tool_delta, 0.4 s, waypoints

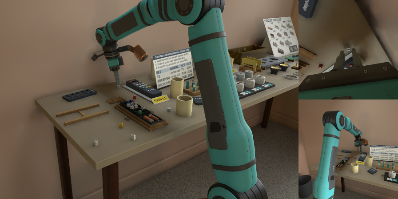R -138 432 1228, 21 98 3, -15 0 99, 23. Camera 470, 1 39 92, 100 -3 0

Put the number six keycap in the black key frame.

R504501516500500501500
